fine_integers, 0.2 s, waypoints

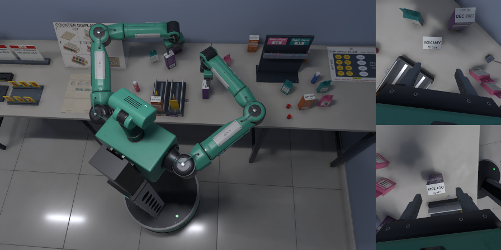R 588 -52 210, 0 -1 -100, -87 -50 0, 76. L 647 222 219, 9 14 -99, 84 -54 0, 76. Base. Camera -192 -544 1658, 30 27 -91, 56 -83 -6
58834,-5220,21017,27139,-15742,45,7626,64652,22189,21876,-26793,-14682,-2214,7647,0,0,0

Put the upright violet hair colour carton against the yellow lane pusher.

58604,-3067,17966,27185,-15754,23,7626,65625,26578,20529,-26561,-16244,-659,7647,-7,-3,0
